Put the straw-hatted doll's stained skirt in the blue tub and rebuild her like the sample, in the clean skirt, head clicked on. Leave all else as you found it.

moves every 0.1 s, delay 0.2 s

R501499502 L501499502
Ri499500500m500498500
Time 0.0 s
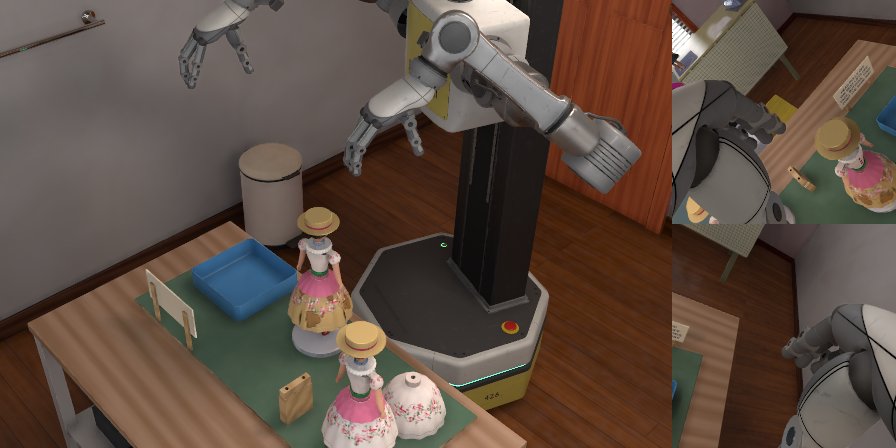C537 R440704638501600500407500463104t509490633i525612635m507613635r489613631e454671733 L518701559500600500593500537104t509510633i525388635m507387635r489387631e611704563

Ri497500500m499479498r500489501
Ri494500500m498453484r499455493
Ri493500499m500442458r499437468
Rm501458454r500447443
Rm502482467r501476449
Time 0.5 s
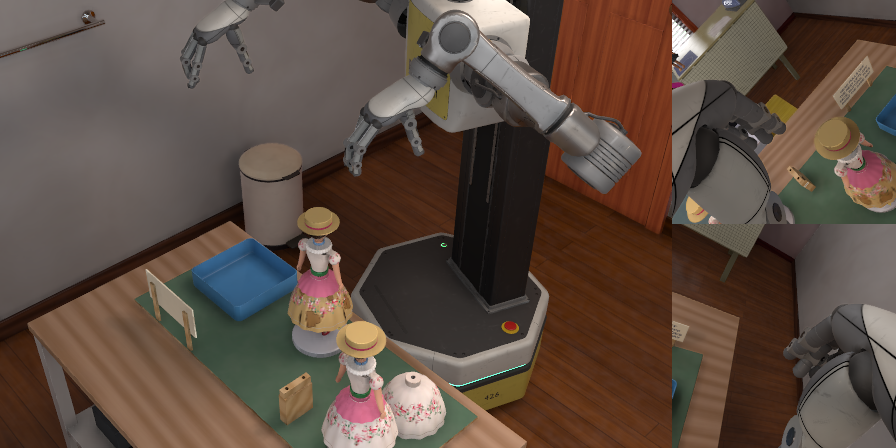C537 R440704638501600500407501463082t509490633i519612635m505564617r488568623e454671733 L518701560500600500593500537104t509510633i525388635m507387635r489387631e611704563

Rr501495476
Rm500499493r501499493
Rm500500495r501500497
hold
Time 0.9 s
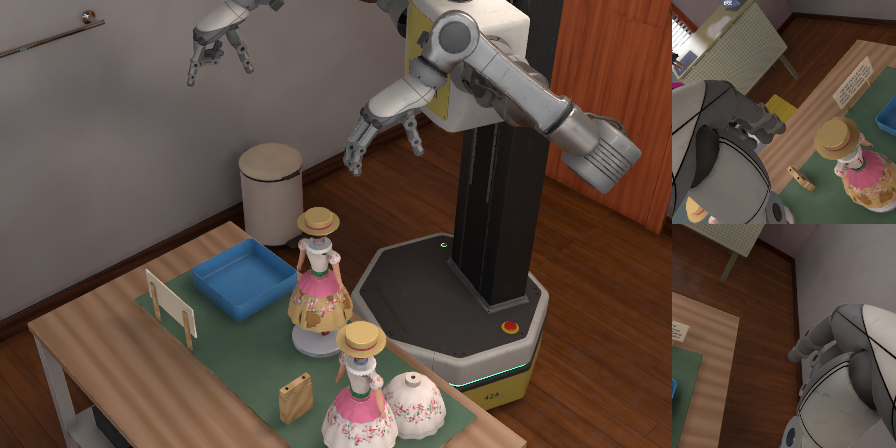C537 R440704638501600500407501463073t509490633i517612634m507547585r489543574e454671733 L518701560500600500593500537104t509510633i525388635m507387635r489387631e611704563

Lr500509501
Lr499540495
Li501500500r500566467
Lr500556446
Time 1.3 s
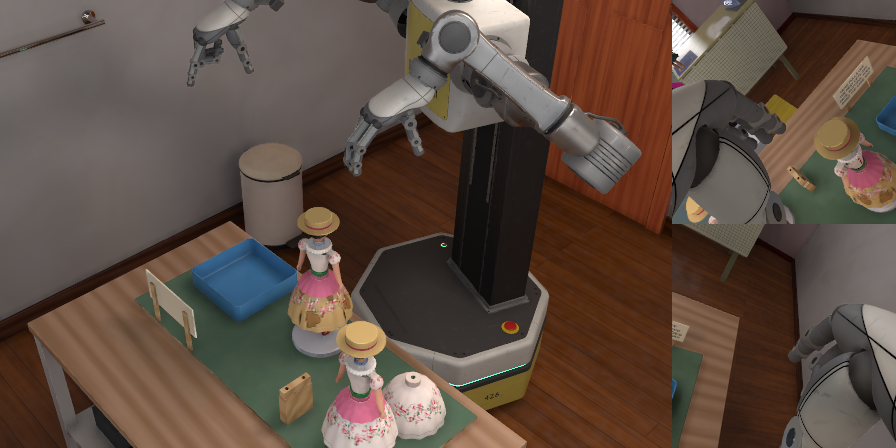C537 R440704638501600500407501463073t509490633i517612634m507547580r490543571e454671733 L518701560500600500593500537104t509510633i525388635m507387635r489393632e611704563

Lr502527452
Lr501505475
Lr501500490
Lr500500494
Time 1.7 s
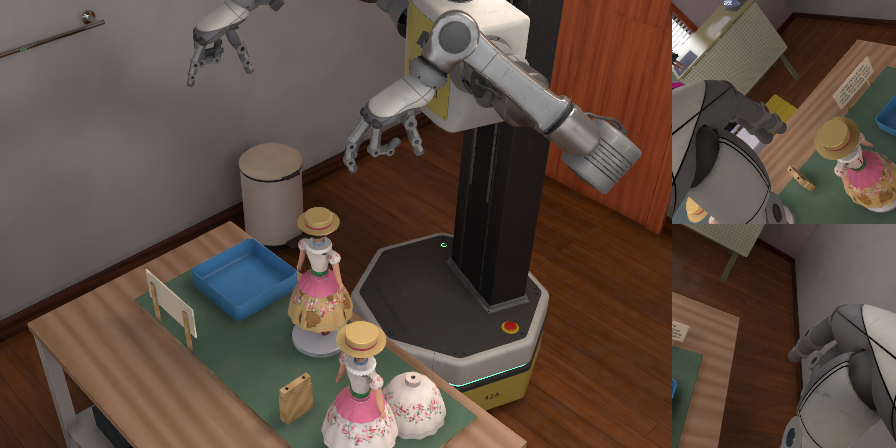C537 R440704638501600500407501463073t509490633i517612634m507547580r490543571e454671733 L518701560500600500593500537104t509510633i526388635m507387635r489457577e611704563

B501502504
B505506515
B510513531
B514519546
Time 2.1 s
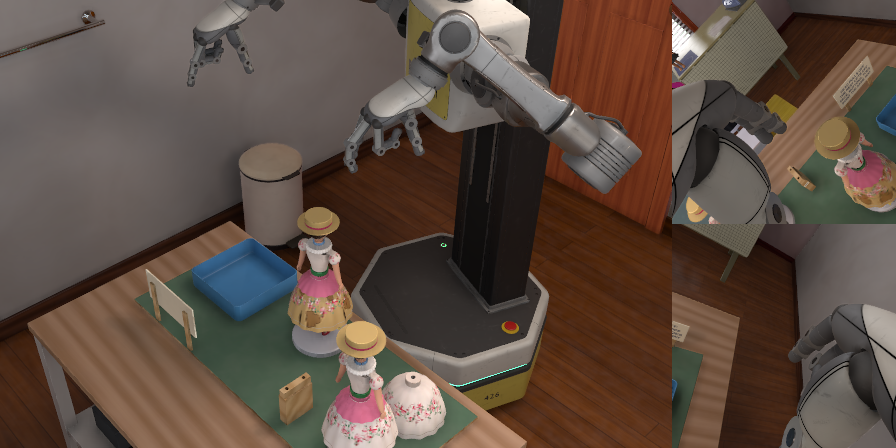C537 R441704635501600499408500461073t509490633i517612634m507547580r490543571e453671729 L520701558500600500592500539104t509510633i526388635m507387635r489457571e614704562

B518525557
B520528564
B520529567
B519528566
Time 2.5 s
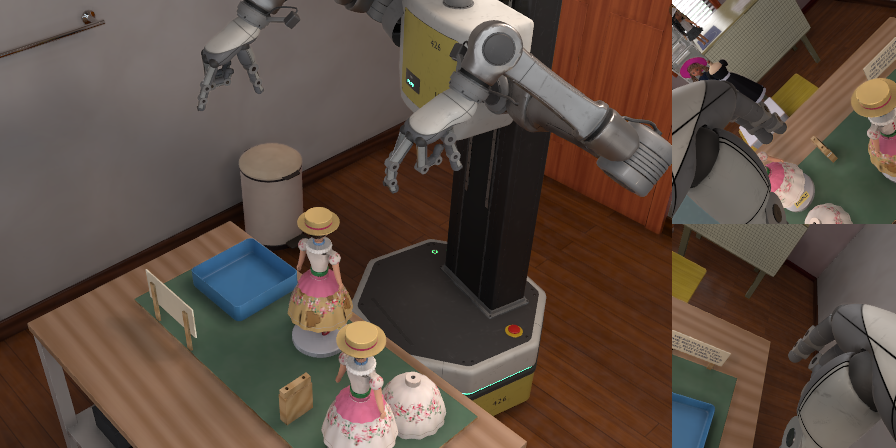C537 R454704600501600500415501447073t509490633i517612634m507547580r490543571e450671696 L544701537500600500585500553104t509510633i526388635m507387635r489457571e636704557

L501497504 B518526560
B515521550
B511515537
B507508521
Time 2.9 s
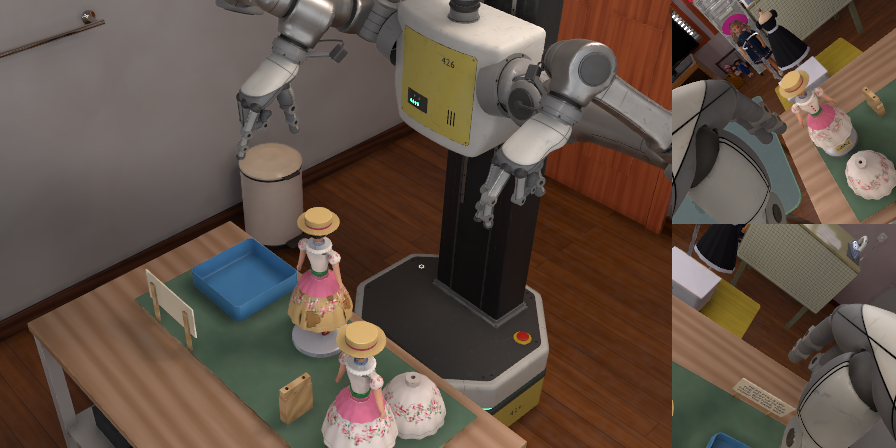C537 R473704569500600500425501434073t509490633i517612634m507547580r490543571e453671660 L572701521500600500575500567104t509510633i526388635m507387635r489457571e661704557

hold
hold
R499499502
hold
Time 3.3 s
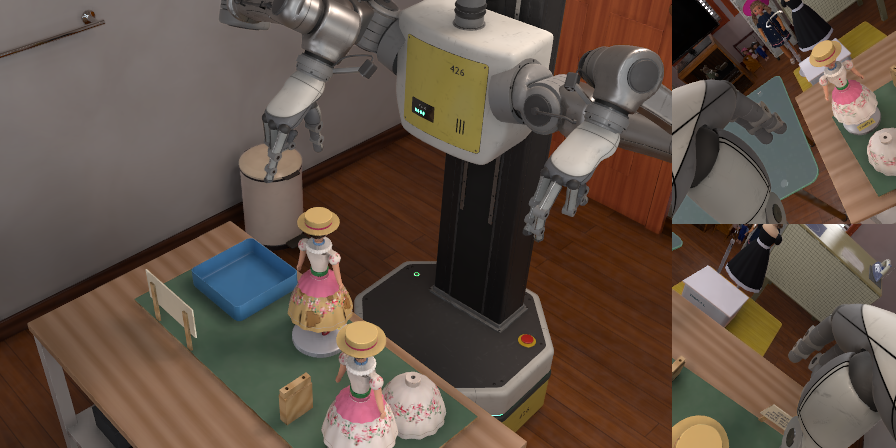C537 R479704560501600500429501430073t509490633i517612634m507547580r490543571e454671653 L581701518500600500571500570104t509510633i526388635m507387635r489457571e666704558

hold
R500501501 L501501501
R499506503e500508499 L499505503e500506500
R499514503e501517498 L499513503e500514500
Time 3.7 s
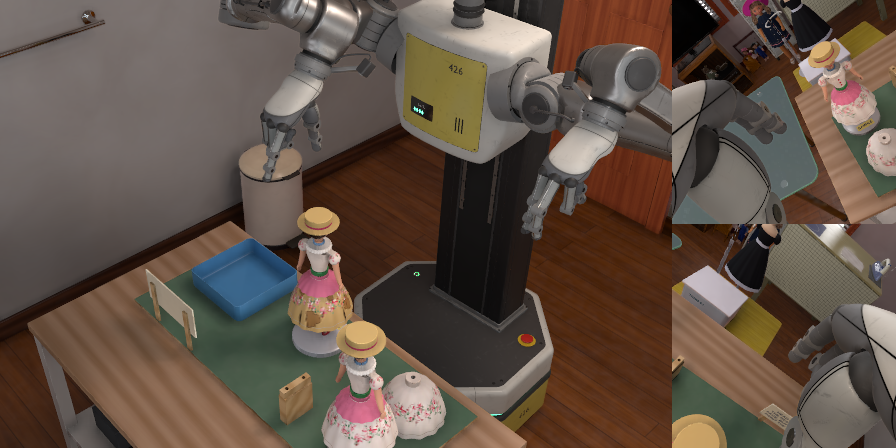C537 R480704560501600500429501430073t509490633i517612634m507547580r490543571e455671653 L582701518500600500571500570104t509510633i526388635m507387635r489457571e666704558

R500521502e501522498 L500521501e500521500
R500523501e501523498 L501523501e500523500
R500522501e501523498 L500522501e500522500
R500517502e502522498 L500517502e500518500
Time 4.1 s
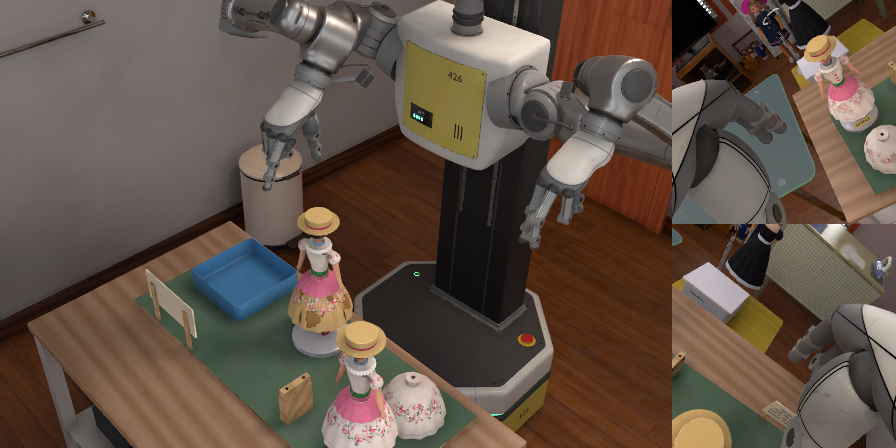C537 R479712560501600500429501430073t509490633i517612634m507547580r490543571e454680653 L581709518500600500571500570104t509510633i526388635m507387635r489457571e666713557

R500509502e502515498 L500509502e500510501
hold
hold
hold
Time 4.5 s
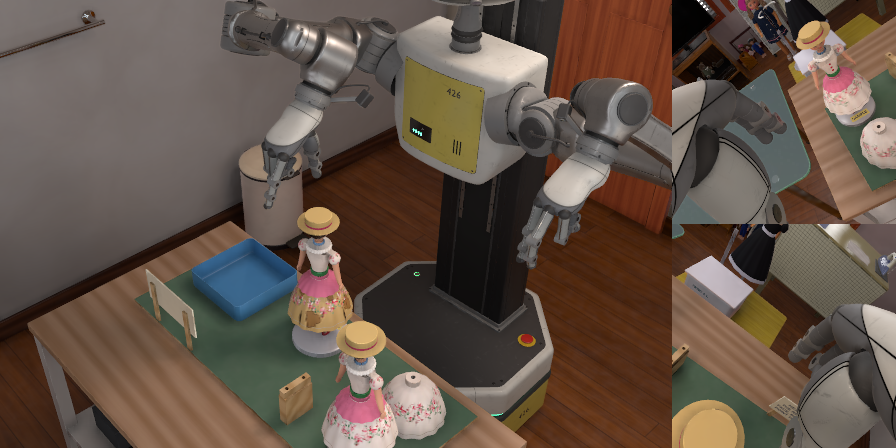C537 R479718560501600500429501430073t509490633i517612634m507547580r490543571e455686653 L581715518500600500571500570104t509510633i526388635m507387635r489457571e666718558

hold
hold
R501500503499501499500t500504501i499493502 L497499503501500501500t501496501i500502501m500502500
R502500504497503498500t501507501i499489502 L494499504503501503500t501493501i500506501m500505500
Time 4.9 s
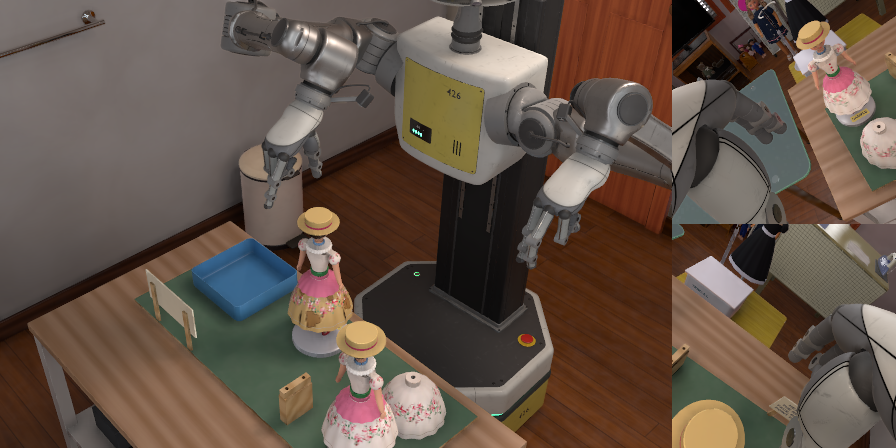C537 R479718560501600500429501430073t509490633i517612634m507547580r490543571e455685653 L581715518500600500571500570104t509510633i526388635m507387635r489457571e666718558

R502499505494505497500t502510500i500487501 L488499506506501505500t502490500i500509500m500508500
R503499507492508496500t501510500i500489500 L482499507509502507500t502490500i500508499m500510500
R504500509490510495500t501510500i500491500 L477500508512502509500t502490500i500505498m500511500
R505501509489511494500t501505500i500497500 L474501509513502510500t502490500i500505499m500511500
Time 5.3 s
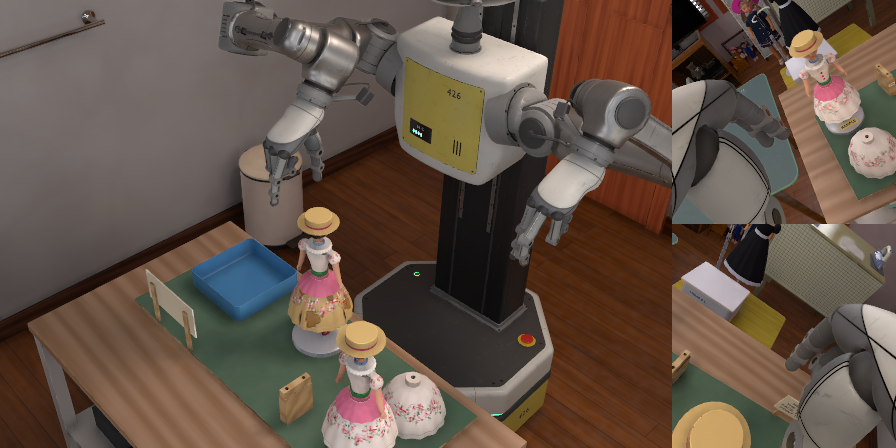C537 R481718561505599490422498437054t511502634i516596636m507547580r490543571e452686655 L574715520492599512573498568083t511498634i526399636m506397635r489457571e665716557

R505501509488511493500t501504500i500497500 L473503509514503511500t502490500i500507500m500511500
R505502509488512493500t501504500 L472504510515503512500t501496500i500510500m500505500
R505503509489512494500t500503500i500497500 L472506510515502512500t501496500i500506500m500505500
R506504510489512494500t501513500i501487500m500500497r500500498 L472507510514502512500i500506500m500503500
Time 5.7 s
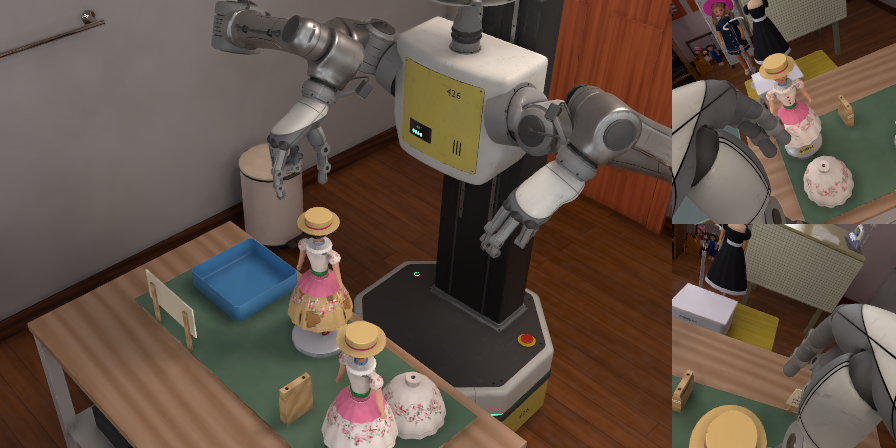C537 R483719564511596473413496450046t511507634i516593636m507547580r490543571e448688659 L563717524480593531576495565065t512488634i526406635m506408635r489457571e664712557

R506505510488511493500t500501500i500500499m500501500r499500500 L472508510514503512500t500493500m500504500
R506506509488511493500t500499500i500503500m500500501 L472510510514503512500t500501500i500501500m500501500
R505505508490511494500r500500501 L471511510514502512500t500501500i500501500
R505505507492509495500 L471513510515502512500
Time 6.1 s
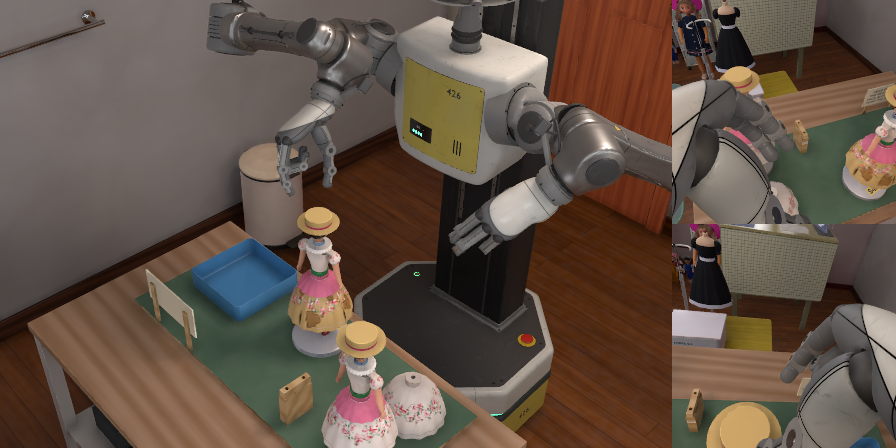C537 R486721567513587452405498469042t512511634i516591635m507547580r489543571e445690662 L549721530466577553580494560057t513485634i526411635m506412635r489457571e660718553

R504504505494506497500 L471514510515503511500
R502502504496504498500 L471516511514503511500
L471517511514502511500
L472520511515502511500
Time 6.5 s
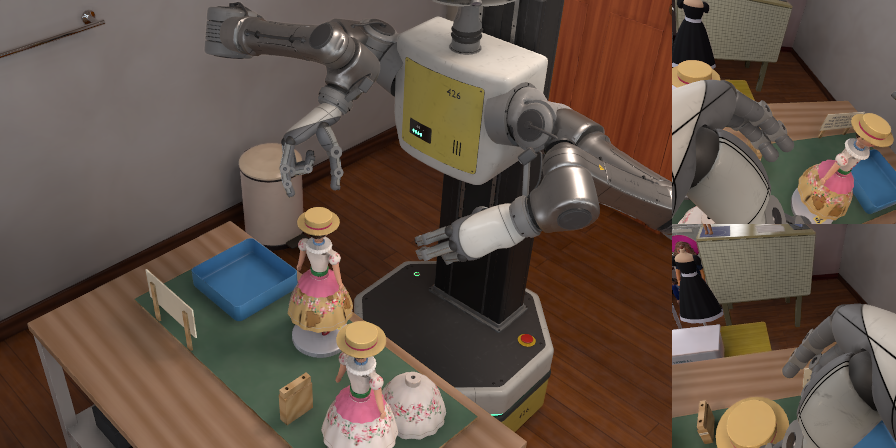C537 R487723568513582444403500478043t512510634i516592636m507547581r489543571e445692662 L536727534457557570583495555058t513486634i526412635m506411635r489457571e653732547

L472521511514502511500
L471522511514502512500
L471524511514503512500
L471526511514503511500
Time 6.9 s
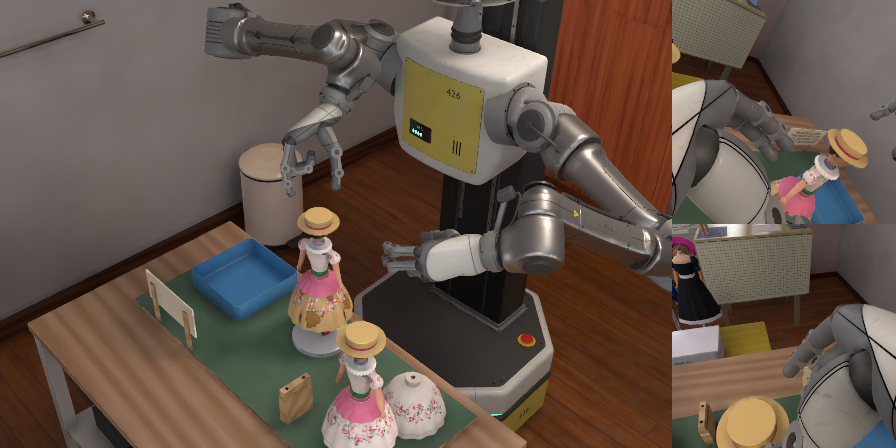C537 R487723568513582444403500478043t512510634i516592636m507547581r489543571e445692662 L523735539453532582586497551058t513486634i526412635m506411635r489457571e644751545

L474524510513502509500
L478520509511501508500
L485514507507501506500
L491508505504500503500
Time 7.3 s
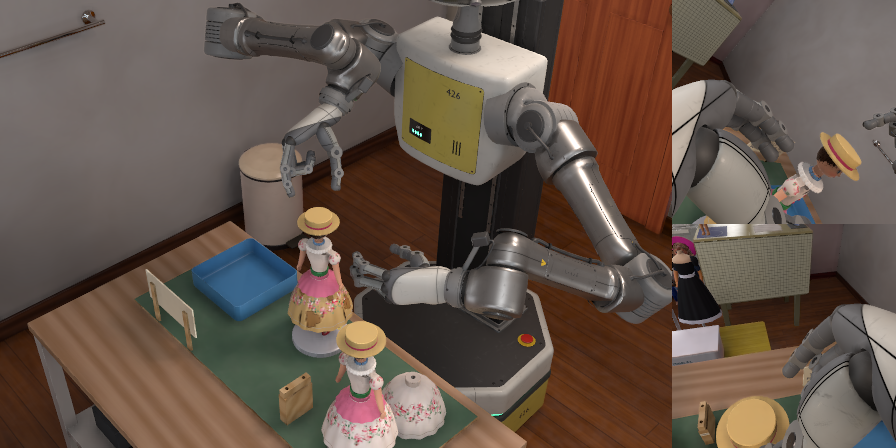C537 R487723568513582444403500478043t512510634i516592636m507547581r489543571e445692661 L513744543453512587588499548058t513486634i526412635m506411635r489457571e634769547

L496503503502500501500
hold
hold
hold
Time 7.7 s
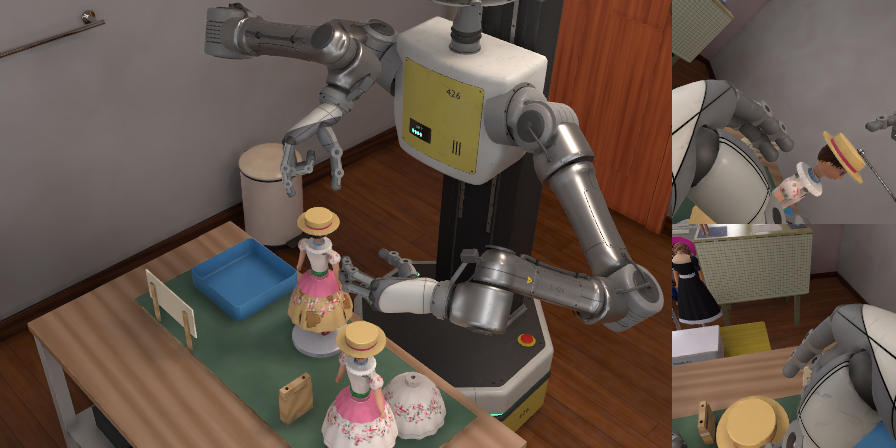C537 R487723568513582444403500478043t512510634i516592636m507547581r489543571e445692661 L510746544453507588588500547058t513486634i526412635m506411635r489457571e631773548

hold
hold
R500498503 L500497502
hold
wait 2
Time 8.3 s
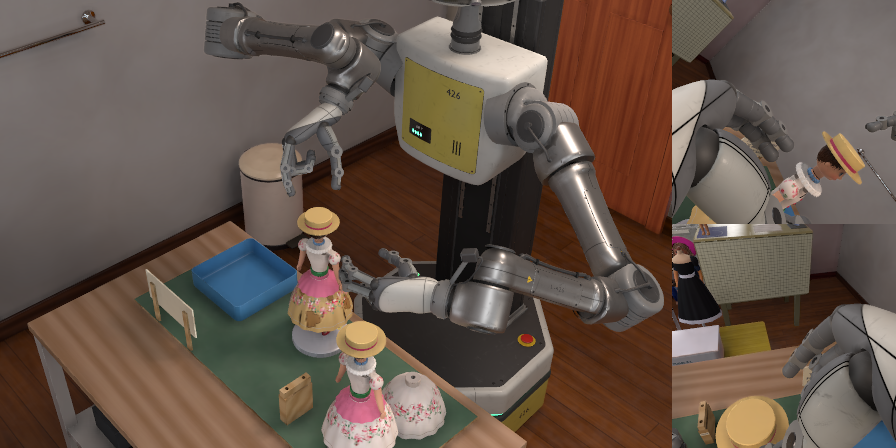C537 R487722568513582444403500478043t512510634i516592636m507547581r489543571e445691662 L510746544453507588588500547058t513486634i526412635m506411635r489457571e631773548

R501503499
R501507496
R502511492
R503514490
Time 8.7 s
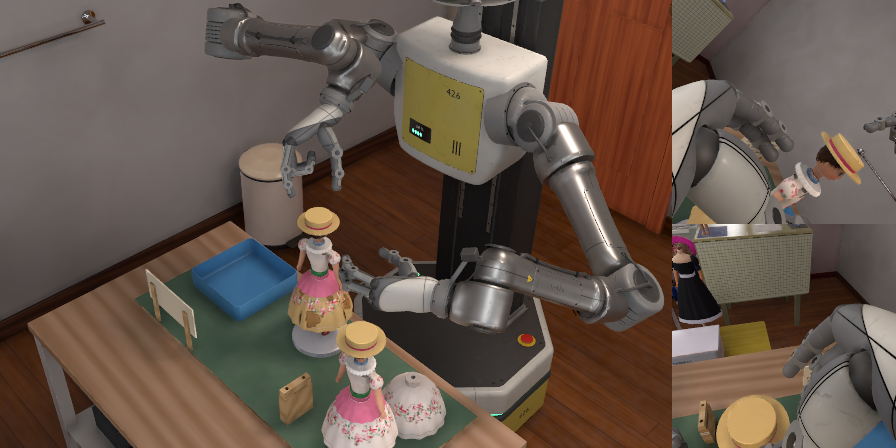C537 R487724567513582444403500478043t512510634i516592636m507547581r489543571e445692661 L510746544453507588588500547058t513486634i526412635m506411635r489457571e632773548

R503514491
R502513492
R501510494
R501507496
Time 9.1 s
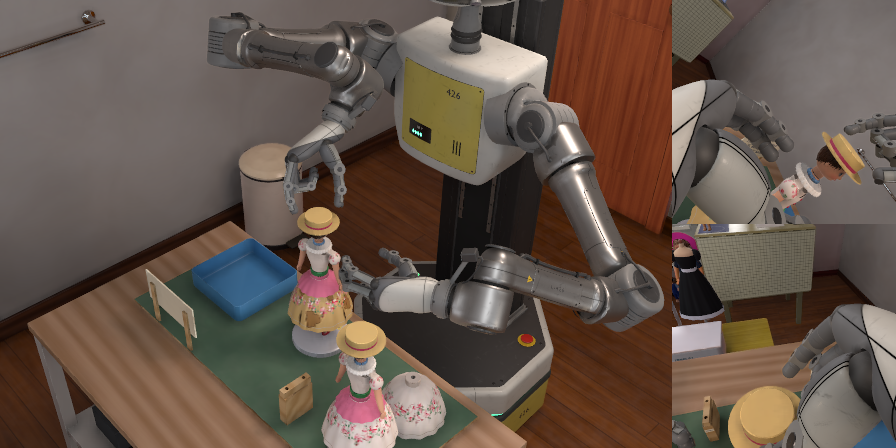C537 R488730562513582444403500478043t512510634i516592636m507547581r489543571e446696657 L510746544453507588588500547058t513486634i526412635m506411635r489457571e631773548

R501503499
hold
hold
hold
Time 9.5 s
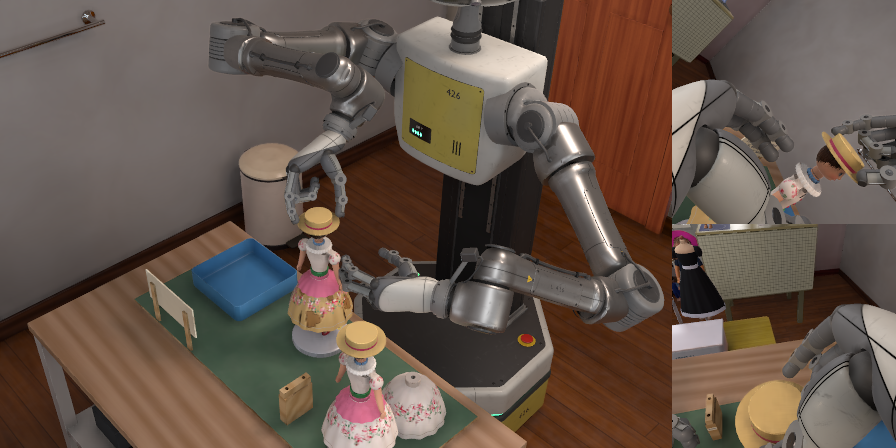C537 R489733561513582444403500478043t512510634i516592636m507547581r489543571e447697656 L510746544453507588588500547058t513486634i526412635m506411635r489457571e632773548

Rt501503500i500498500
R499498501t501506500i500494500
Rt502509500i500491500
R500499502t502510500i500489500
Rt501508500i500489500
Rt501507500i500494500
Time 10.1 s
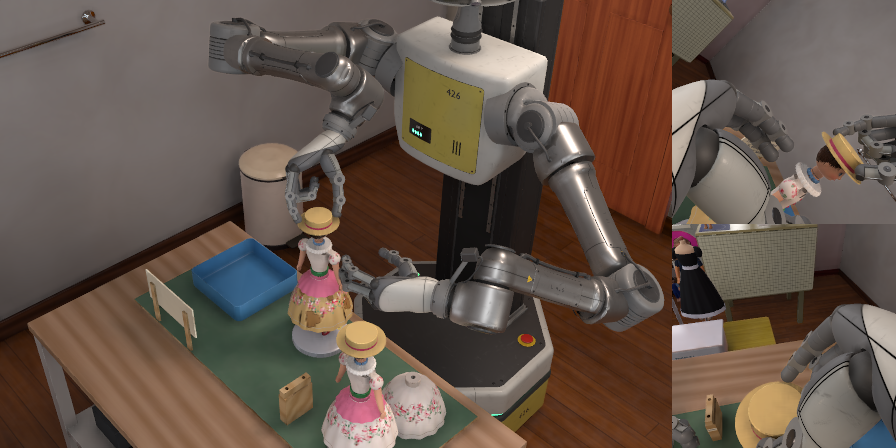C537 R489732561513582444403500478029t513519634i516582636m507547581r489543571e447697656 L510746544453507588588500547058t513486634i526412635m506411635r489457571e632773548

Rt499498500i500497499m500500499
Rt500503499i501493498m500500498r500500498
Rt500508498i501488497m500500496r500500497
R500498501t501511498i501490498r500500497
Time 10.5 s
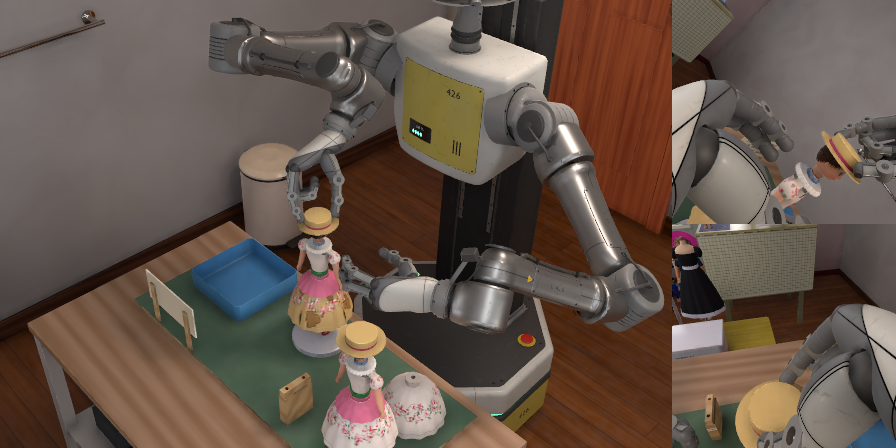C537 R488732561513582444403500478029t513518634i516579635m507547580r489543571e447697656 L510746544453507588588500547058t513486634i526412635m506411635r489457571e632773548

R500494501t501513498i501490499m500500497r500500497
R501488502t501512499m500500497r500500497
R501479502t501512498i501489498m500500497r500500497
R499472500500499500500t501511499i501488498m500500497r500500497 L501499502
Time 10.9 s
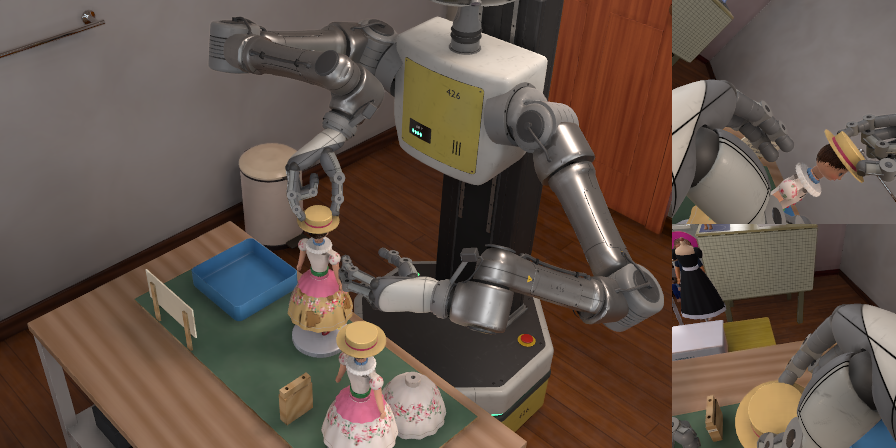C537 R489729561513582444403500478027t513519634i517579636m507547575r490544566e447695656 L510746544453507588588500547058t513486634i526412635m506411635r489457571e632773548

R491472490500494500500t501511499m500500497r500501497
R483479479500488500500t501511498m500500497r500501497
R477489471500483500500t501512498i501489498m500500497
R475497468499481500500t501512498m500501497r500501498 L499499501
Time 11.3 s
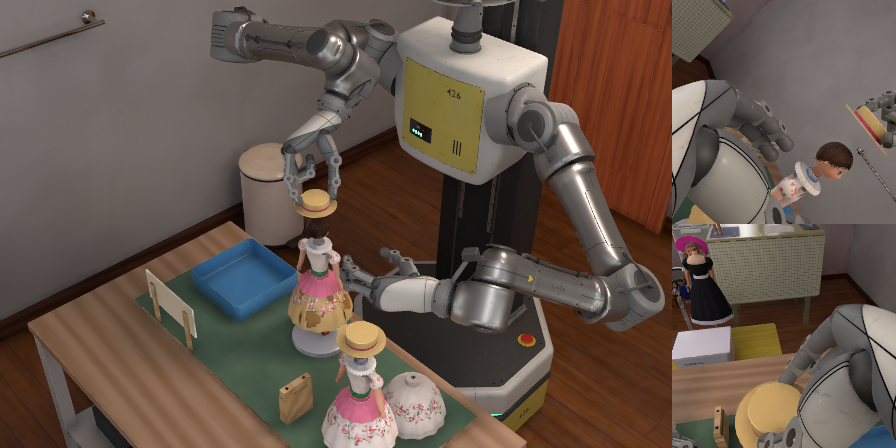C537 R484719554519583447406500466027t513519634i517578635m507547571r489544562e447692658 L510746544453507588588500547058t513486634i526412635m506411635r489457571e632773548

R475500467499481500500t501511498
R475500467499482499500t501511498m500501498r499501499
R475503466498481499500t501511498m500501499r499502499
R474508466498481500500t501512499
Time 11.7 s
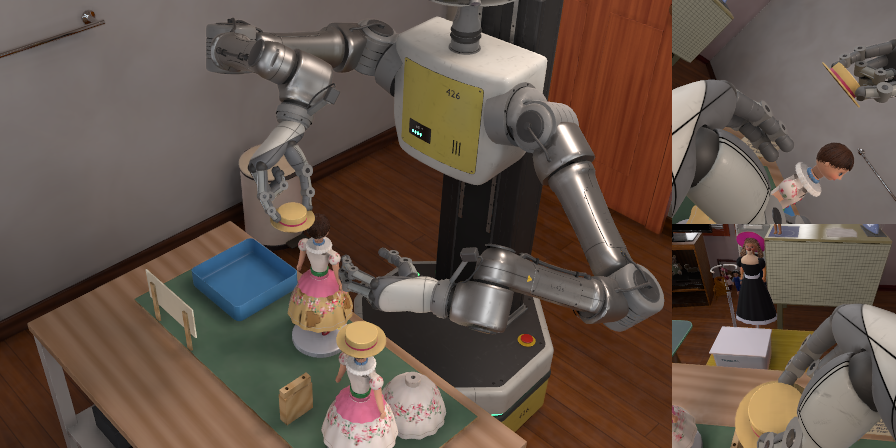C537 R475719542532583454417501444028t513519634i517578635m507548568r489545561e445700656 L510746544453507588588500547058t513486634i526412635m506411635r489457571e632773548

R474518467498482500500t501512499
R477529469499484500500t501512499
R483540476498487500500t501512498
R489548484498492500500t501512498 L500499502
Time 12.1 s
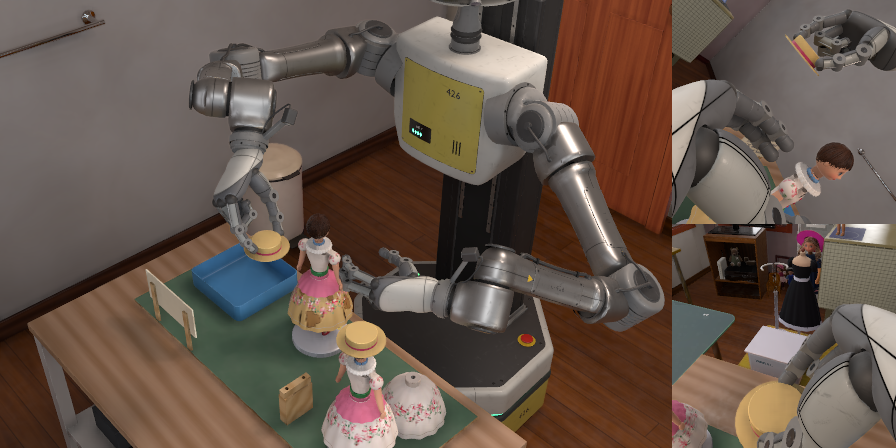C537 R464728526545583465438501422028t513519634i517578635m507549568r488547560e449711648 L510746544453507588588500547058t513486634i526412635m506411635r489457571e632773548

R493553493499496500500t501511498 L498503503
R498554499 L495508505
R500554502e498538502 L491516507e494508502
R501553502t501512498 L487522510e491511503
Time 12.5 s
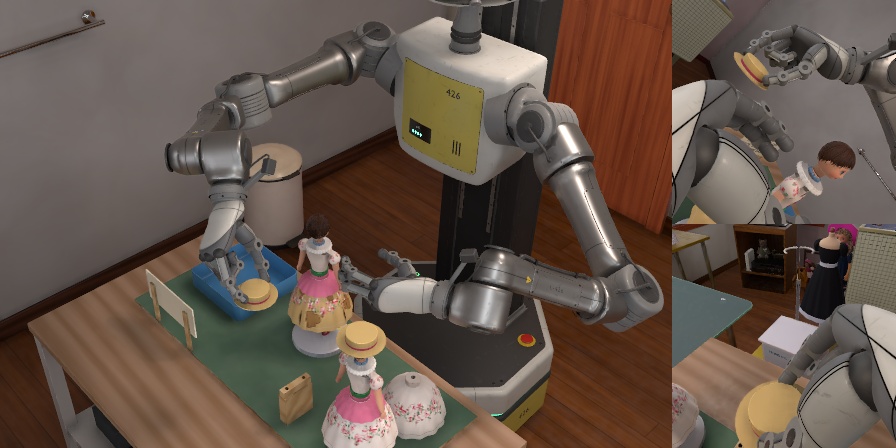C537 R461749523547582468442501418028t513519634i517578635m507549568r488547560e450726645 L509748545453507588588500547058t513486634i526412635m506411635r489457571e631774549

R501553501t501512498 L484521512e488513504
R501553501t501512498 L483517513e487511503
R500553502t501511499 L483510514e487507500
R500552502 L483504514e487504498
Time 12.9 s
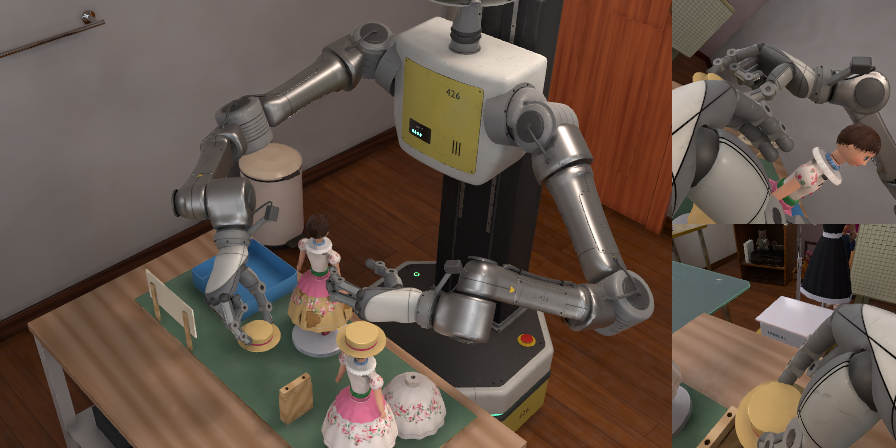C537 R461775523547582467442500418028t513519634i517578635m507549568r488547560e450741647 L502757550453507588588500547058t513486634i526412635m506411635r489457571e627779550

R500551502 L483500514500500500500e486501497
R500547502t501512498 L483499514
R501537502 L485499513
R500526502 L487499511
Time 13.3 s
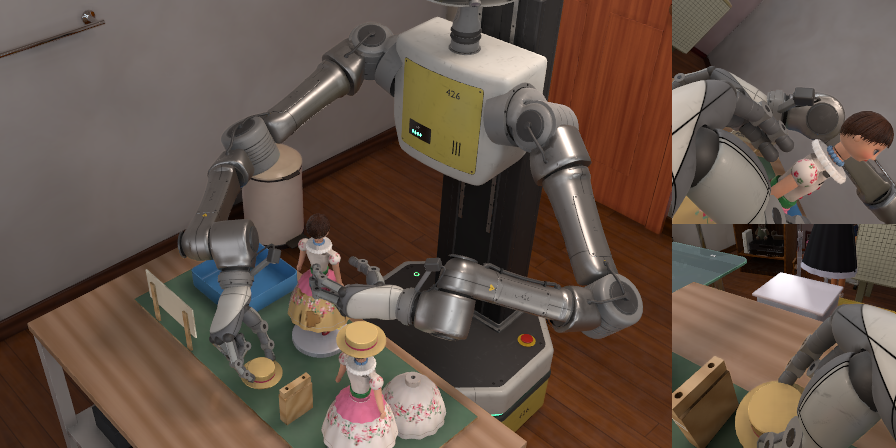C537 R461797523547582467442500418028t513519634i517578635m507549568r488547560e453753647 L494758555454507588588500547058t513486634i526412635m506411635r489457571e622779549

R501516501 L490498509
R501509501t501511498 L492499507
R500503502 L496499504
hold
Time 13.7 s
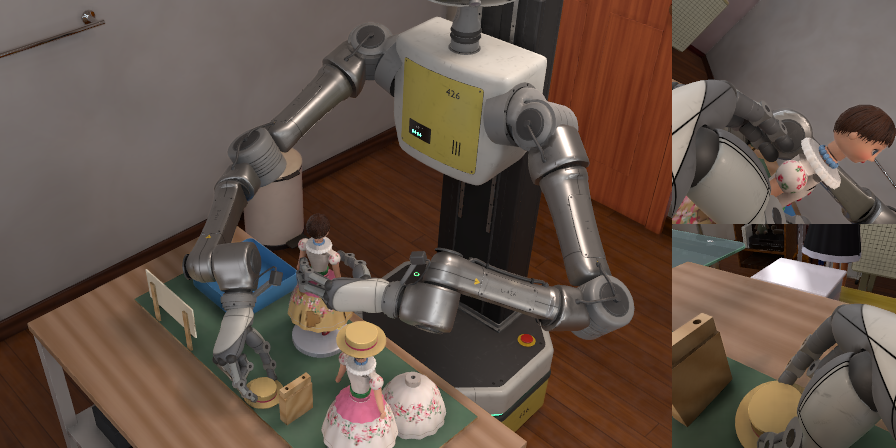C537 R461804523547582467442500418028t513519634i517578635m507549568r488547560e456758647 L490758558453507588588500547058t513486634i526412635m506411635r489457571e619779549

L500499502
hold
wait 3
R501498501
hold
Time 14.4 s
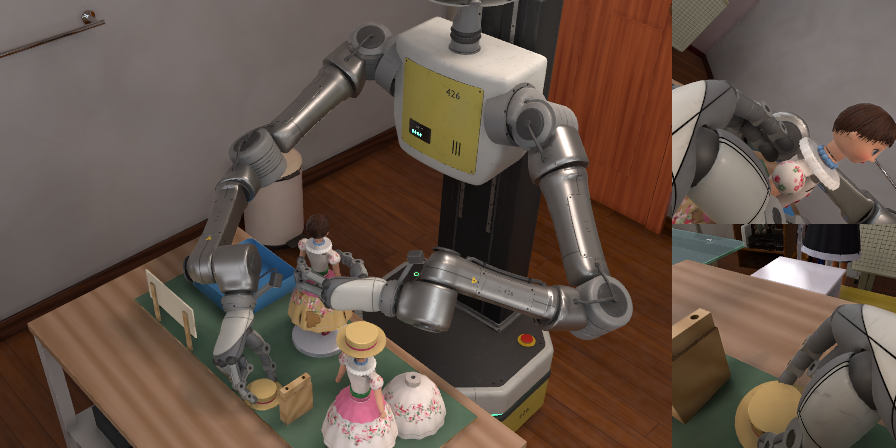C537 R461804523547582467442500418028t513519634i517578635m507549568r488547560e456758647 L490758558453507588588500547058t513486634i526412635m506411635r489457571e619779549

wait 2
Rt500506499i500494499 L500499501t501497500i500503500m500504500
R500499502t500501500i500499500 L500499501499501500500t501495500i500505500m500505500
Rt500499500i500501500 Li500505500m500505500
L500498501t501496500i500505500m500505500
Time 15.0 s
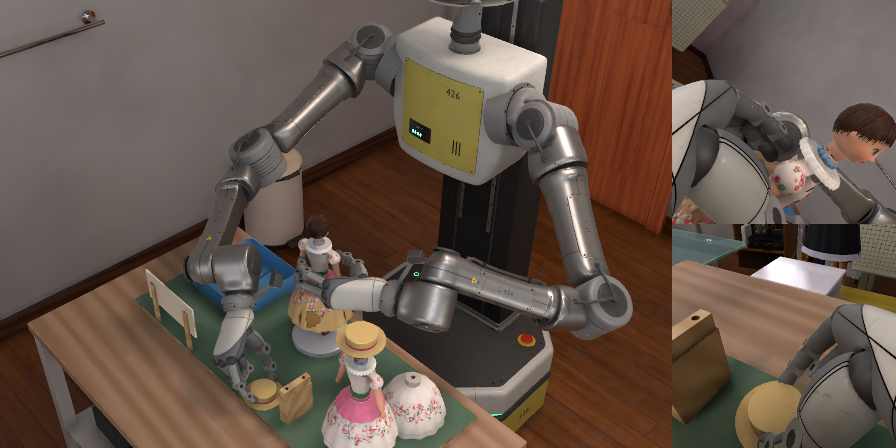C537 R461804523547582467442500418029t513518634i516579635m507549568r488547560e456758647 L490758558454507588589500546053t513484634i526415635m506415635r489457571e618779549

Rt500499500i500501500 Lt501496500i500505500m500505500
Rt500499500i500501500 Li500505500m500505500
R498495503t499495500i500505500m500500501 Lt501497500i500505500m500505500
R495488505t499493500i500510500m500499506r500498505 Lt501497500i500504500m500505500
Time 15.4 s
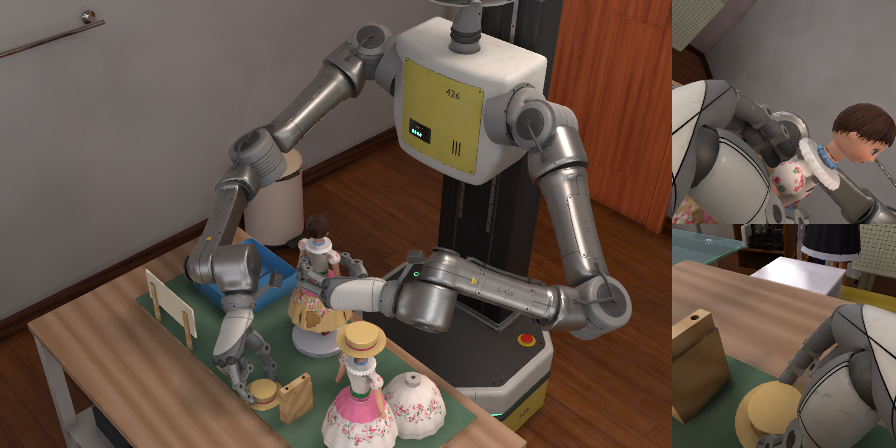C537 R461804523547582467442500418032t513517634i516581636m507549568r488547560e456758647 L490758558454508588589500546042t514479634i526421635m506421635r489457571e618779548

R493477507m500498508r501497507 Lt501496500i500504500m500505500
R492466508m500498508r501498508 Li500504500m500505500
R495456506t500499500m500500506r500499506 Lt501496500i500504500m500505500
R498449503m500500504r500499504 Li500505500m501505500
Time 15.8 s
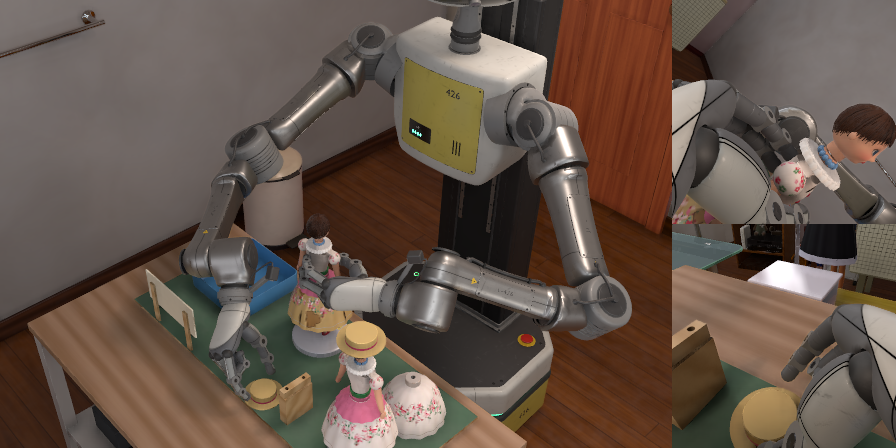C537 R459798524546582467442500419041t512511634i516590636m507547574r489544565e451754649 L490758558454507588589500546034t514476634i526426635m506426635r489457571e618779548

R500446502t500501500 Lt501496500i500499500m501500500
R501445502r500500501 Lt500500501
R500445502m500500501r500500501 Lt501491498i499506498m499506497r500499499
R500446501 Lt502481495i499512497m499512495r500500497
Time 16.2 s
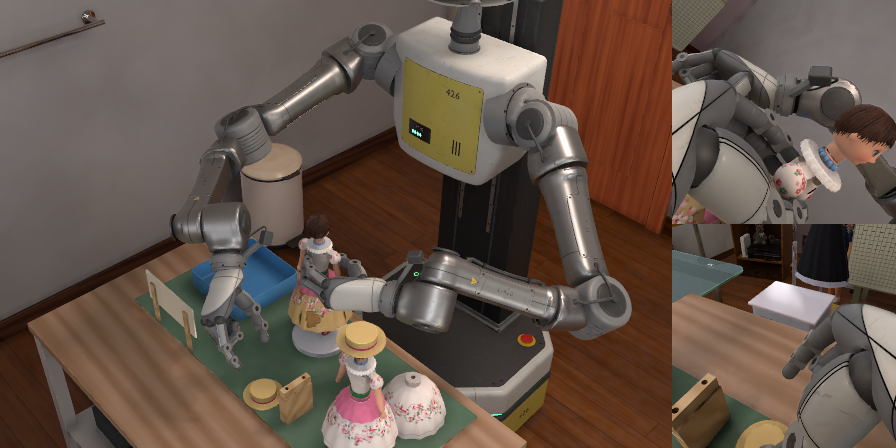C537 R458773525546582467442500419042t512511634i516590636m507547579r489543571e447741650 L490758558454507588589500546030t515473634i526426636m507428636r489457571e618779548

R500446501 Lt503473491i498516496m499516494r500500497
R501447502 Lt502474491r500500497
R503447506500502500500 Lt502473491r500500497
R506448510500504500500 Lt502474491r500500497
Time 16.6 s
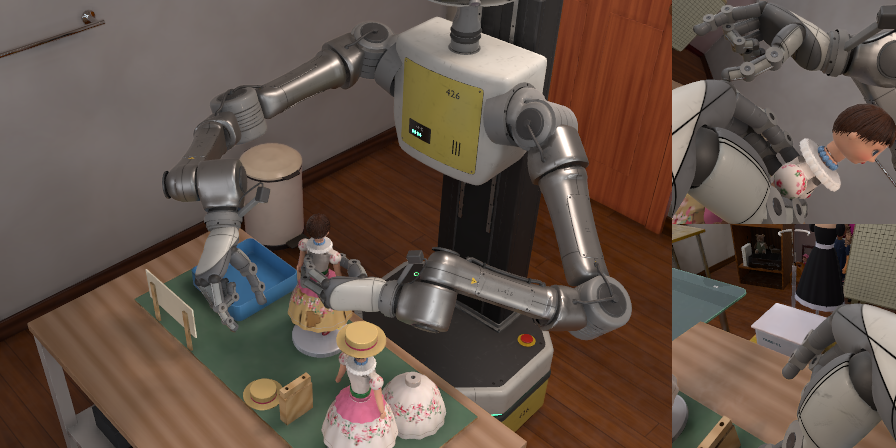C537 R458752525547582467442500418042t512511634i516590636m507547580r489543571e447727648 L490758558454507588589500546026t515471634i526429635m507430635r489457568e618779548

R512452518499508500500e494473508 Lt502474491r500499497
R518459527499512500500e489475516 Lt502474491r500499497
R522470534500515500500 Lt502474491r500499497
R525480537501517500500 Lt502474491r500499497
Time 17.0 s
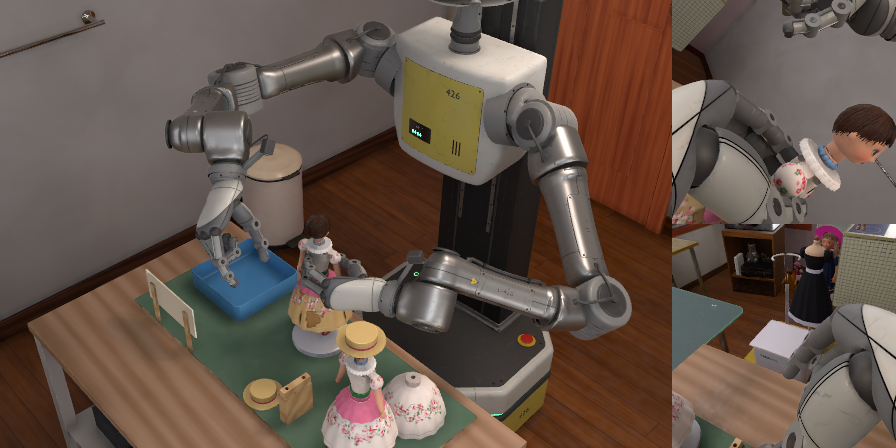C537 R463729532542582461433499426042t512511634i516590636m507547580r489543571e444714653 L490758558454507588589500546025t515471634i526429635m507430635r489456564e618779549

R527490538501518500500 L500499501t502474491i498515495
R527495538500518500500 Lt502474491r500499498
R527498538501518500500 Lt502474491r500498499
R527500538501518500500 Lt502474491
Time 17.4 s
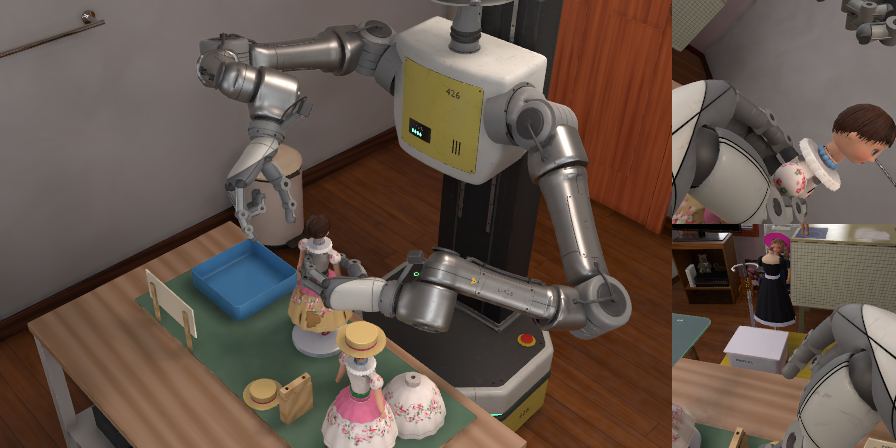C537 R472724545532582452417499444042t512511634i516590636m507547580r489543571e441703661 L490758558454507588589500546025t515471634i526429635m507430635r489455561e618779549

R527501538501518500500 Lt501474491
R526504536501517500500 Lt501474491
R520517524502512500500 Lt501474492
R512531510502507500500 Lt501474492
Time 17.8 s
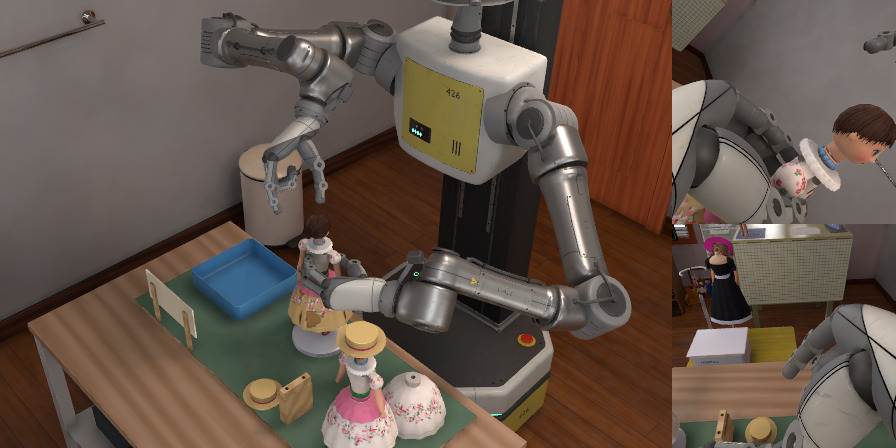C537 R485724563516581444404499472042t512511634i516590636m507547580r489543571e443694662 L490758558454507588589500546025t515471634i526429635m507430635r489453560e618779549

R506533498 L500500501t501474491
R505526492 L500501502t501474491
R504516491 L500502502t501473491i498514496
R502510494 Lt501474491
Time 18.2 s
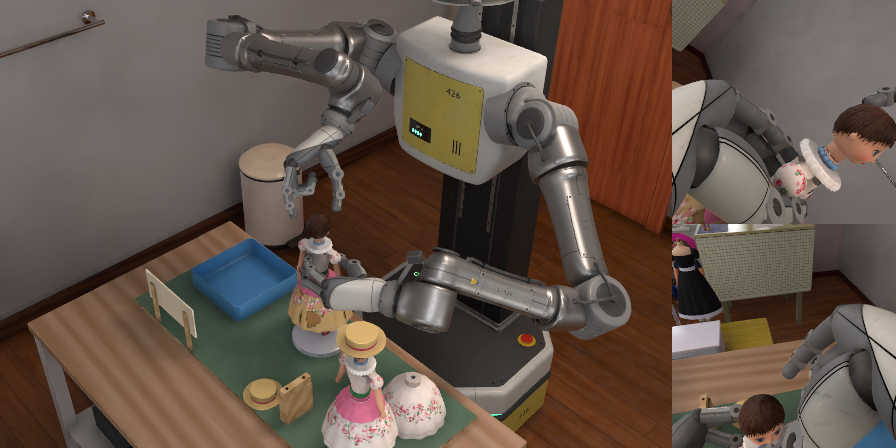C537 R488735563513582444403500478042t512511634i516590636m507547580r489543571e445699657 L490758558454507588589500546025t515471634i526429635m507430635r489453560e618779549

R500505498 Lt501474492
L500502501500500500500t501474491
Lt501474491
Lt501474491
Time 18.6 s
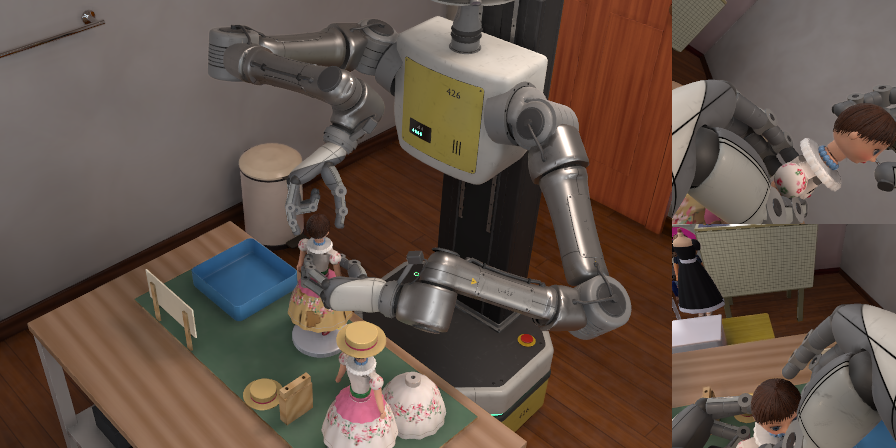C537 R489739561513582444403500478042t512511634i516590636m507547580r489543571e446700655 L490758558454507588589501546025t515471634i526429635m507430635r489453560e618780549

Lt501474491
Lt501474491
R500499500 Lt501474491
Lt501474491
R500500501 Lt501474492
Lt500474491
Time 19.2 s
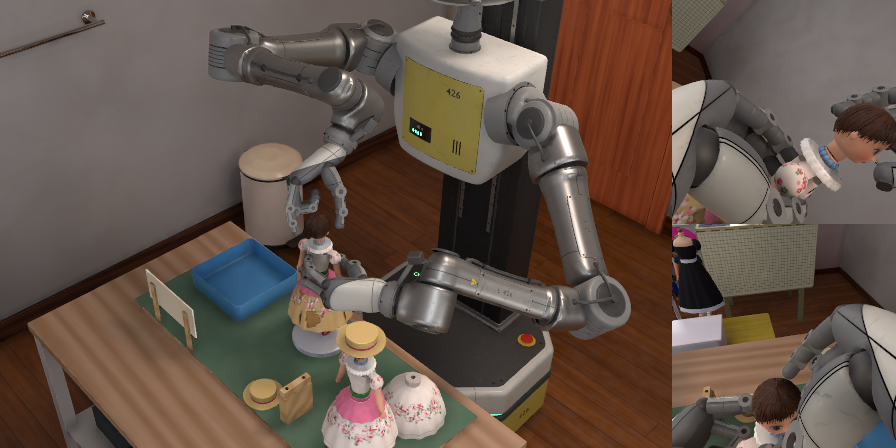C537 R489739561513582444403500477042t512511634i516590636m507547580r489543571e446700655 L490758558454507588589501546025t515471634i526429635m507430635r489453560e618780549

Lt500474491
Lt500474491
Rt500502500i500497500 Lt500474491
Rt501505500i500493500 Lt500474491
R499500502t501508500i500490500 Lt500474492
Rt502510500i500489500 Lt500474492
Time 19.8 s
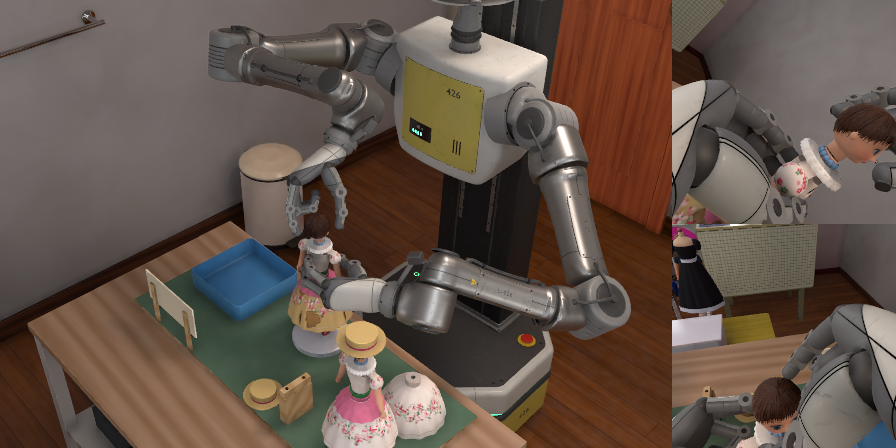C537 R489740561513582444403500477038t512513634i516587636m507547580r489543571e446700655 L490758558454507588589501546025t515471634i526429635m507430635r489453560e618780549

Ri500489500 Lt500474491i498515495
Rt501507501i500489500 Lt500474491
Rt501507501i500489500 Lt500474491
Rt500503499i501492498 Lt500474492
